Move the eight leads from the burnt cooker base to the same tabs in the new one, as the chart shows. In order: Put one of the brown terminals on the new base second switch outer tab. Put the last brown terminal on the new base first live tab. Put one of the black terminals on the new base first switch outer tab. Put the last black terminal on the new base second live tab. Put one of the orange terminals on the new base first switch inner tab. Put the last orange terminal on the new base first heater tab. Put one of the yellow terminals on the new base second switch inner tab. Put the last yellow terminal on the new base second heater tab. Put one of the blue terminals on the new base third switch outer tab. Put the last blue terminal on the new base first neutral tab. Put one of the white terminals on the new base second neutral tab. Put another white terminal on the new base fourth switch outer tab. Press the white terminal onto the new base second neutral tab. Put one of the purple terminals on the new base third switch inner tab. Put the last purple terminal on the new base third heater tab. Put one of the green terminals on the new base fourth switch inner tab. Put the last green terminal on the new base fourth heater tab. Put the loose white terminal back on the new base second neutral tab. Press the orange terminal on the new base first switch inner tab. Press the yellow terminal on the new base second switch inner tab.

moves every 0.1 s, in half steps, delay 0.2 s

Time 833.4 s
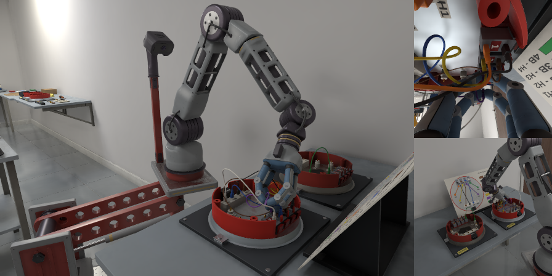C516 R534583396460571441577490437002t518492648i518509649m482508647r482492647e510473480

Rt502504494
Rt501507496
Rt500510499i500493499
Rt498505499i500477487m500484492r500517492
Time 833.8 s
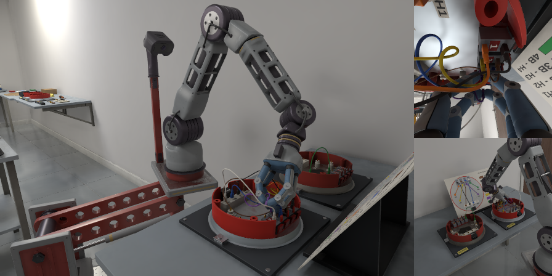C516 R534583396461570441577490437002t520489644i518507650m482508647r482492647e510473480

Rt498515493i500462474m500469482r500531481
Rt499526483i500451458m500456467r500544466
Rt500531479i500450453m500452460r500548459
Rt500534476i500448447m500450455r500551454
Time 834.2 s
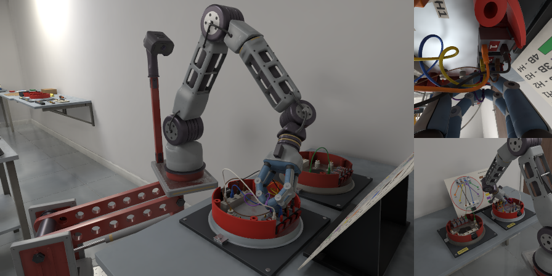C516 R534583396461570441577490437000t519489645i518504649m482508646r482492647e510473480

hold
Rt499532478
R498504500t499534475i500446441m500448449r500553448
R494514499t499535474i500445439m500447448r500553447
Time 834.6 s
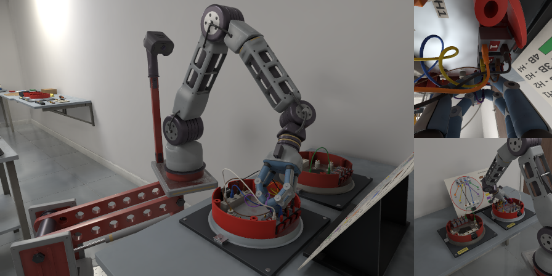C516 R534583396461570441577490437000t519491644i518505649m482507646r482493647e510473480

R494522499r500553446
R494528499i500444438
R496530499t501532477m500447447
hold
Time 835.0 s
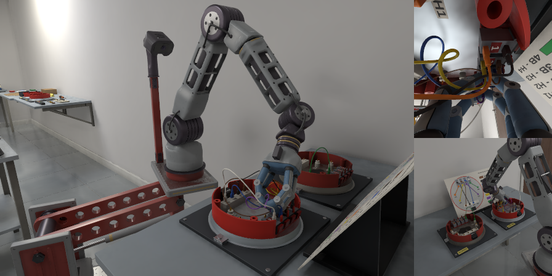C516 R534584396462570440577489437000t517494642i518506649m482507646r482493646e510473480

hold
R496516501t502529480i500446444m500449453r500551452
R498504500t502527482i500447449m500451457r500549456
R498500500t501526484i500448452m500453460r500548459
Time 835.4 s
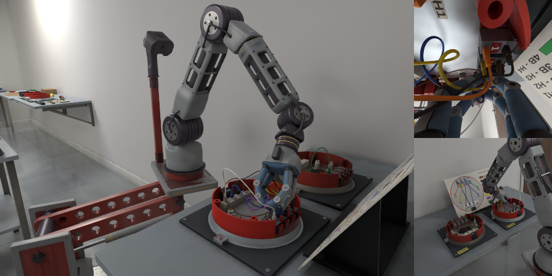C516 R534584396462571440577488437000t517494641i518506649m482507646r482493646e510473480

Rt500525485i500449454m500454462r500547461
Rt500524486i500450456m500454464r500546463
Ri500451458m500455465r500545464
Rt500507496i500467478
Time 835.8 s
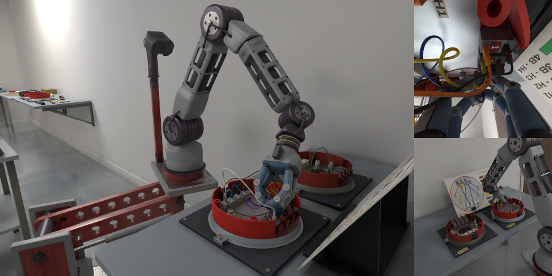C516 R534584396461571441577489437000t518493642i518506649m482507646r482493647e510473480

Rt500497500i500507500m500470482r500531482
Rt500496499i500508500
Ri500509500
Rt500501499i500510502
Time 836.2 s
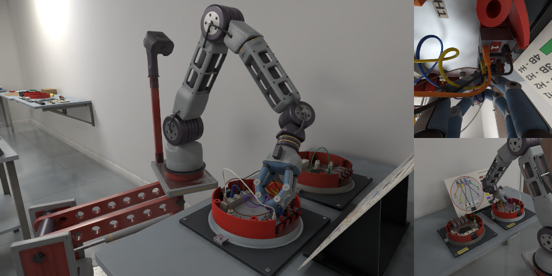C516 R534584396461570441577490437003t518490642i518508648m482508647r482492647e510473480

Ri500509503
hold
hold
hold
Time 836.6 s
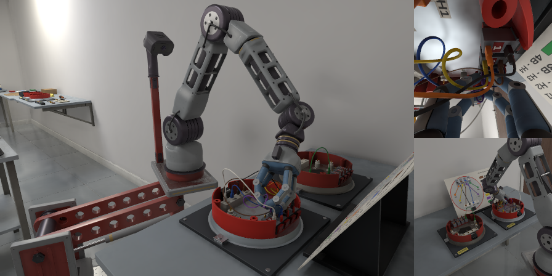C516 R533584396461571441577490437004t518490641i518510648m482508647r482492647e510473480

hold
R502500500500500498500
R502496500498502498500
R502496500498502498500
Rt500501501i500497501
Ri500495501
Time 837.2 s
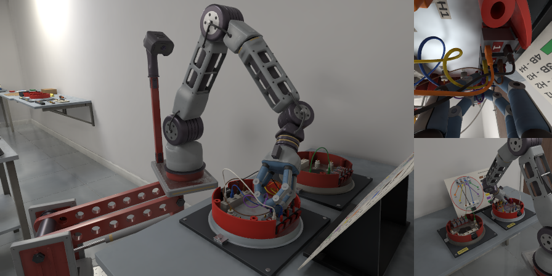C516 R533584397461570441576489436005t518490641i518511649m482508647r482492647e510473480

Ri500492500
Rt500503499i500492499m500481490r500521490
Rt500504498
Rt500506497i500494497
